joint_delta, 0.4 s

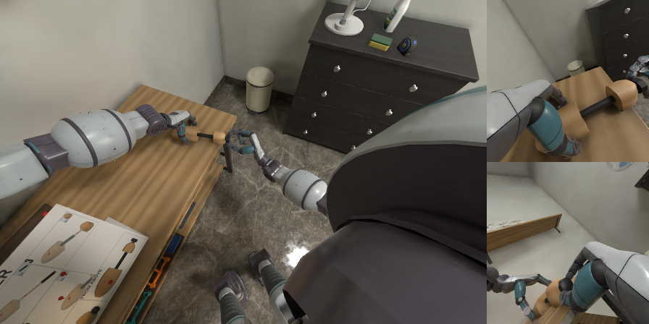R joints 4 25 -15 82 16 40 76, 579 -234 23, 64 77 2, 69 -59 41, 16, tips 21 33 153, 23 83 154, 9 56 79. L joints 86 23 -108 82 57 -28 40, 709 -84 25, -9 -9 -99, -75 66 0, 75, tips 21 -11 153, 30 -105 155, 5 -107 155. Torso joints 533. Base. Camera 127 -32 750, 39 -23 -89, -51 -86 0

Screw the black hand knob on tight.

R474504509554549400540501t500499500i500501500m500499501 L500500500500501500499485t502460493i500524497m501515498 B500500500
